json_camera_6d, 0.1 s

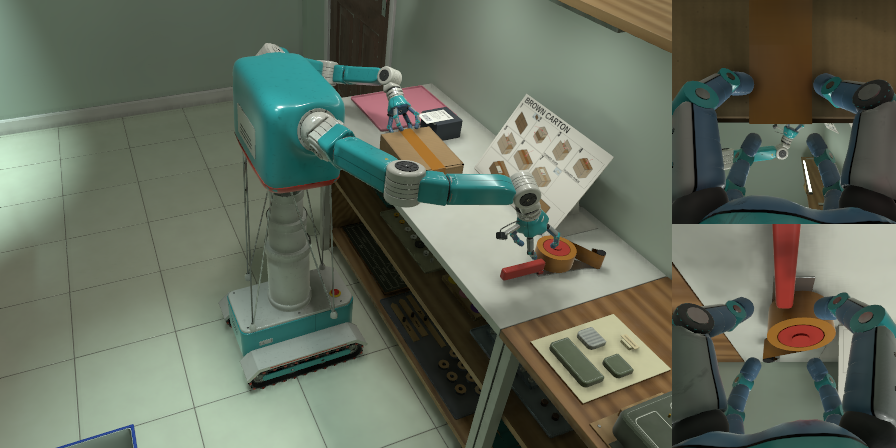R 534 52 1571, 38 63 68, 35 -78 52, 67, tips 0 -40 123, 40 0 123, 0 40 123, -40 0 123. L 246 -328 2072, 24 94 -25, 53 9 84, 66, tips 0 40 123, 40 0 123, 0 -39 124, -40 0 123. Base. Camera 1112, 2 -79 -61
{"right": {"position": [0.534, 0.052, 1.571], "rotation": [-0.854, -0.043, 0.518, 0.355, -0.776, 0.522], "gripper": 0.067, "thumb": [0.000, -0.040, 0.123], "index": [0.040, 0.000, 0.123], "middle": [0.000, 0.040, 0.123], "ring": [-0.040, 0.000, 0.123]}, "left": {"position": [0.246, -0.328, 2.072], "rotation": [-0.812, 0.341, 0.473, 0.530, 0.091, 0.843], "gripper": 0.066, "thumb": [0.000, 0.040, 0.123], "index": [0.040, 0.000, 0.123], "middle": [0.000, -0.039, 0.124], "ring": [-0.040, 0.000, 0.123]}, "base": [0.000, 0.000, 0.000]}

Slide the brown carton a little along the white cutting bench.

{"right": {"position": [0.534, 0.052, 1.571], "rotation": [-0.855, -0.043, 0.518, 0.355, -0.776, 0.522], "gripper": 0.066, "thumb": [0.000, -0.040, 0.123], "index": [0.039, 0.000, 0.123], "middle": [0.000, 0.040, 0.123], "ring": [-0.040, 0.000, 0.124]}, "left": {"position": [0.250, -0.318, 2.060], "rotation": [-0.811, 0.343, 0.473, 0.530, 0.091, 0.843], "gripper": 0.066, "thumb": [0.000, 0.040, 0.124], "index": [0.039, 0.000, 0.123], "middle": [0.000, -0.040, 0.124], "ring": [-0.040, 0.000, 0.124]}, "base": [0.000, 0.000, 0.000]}
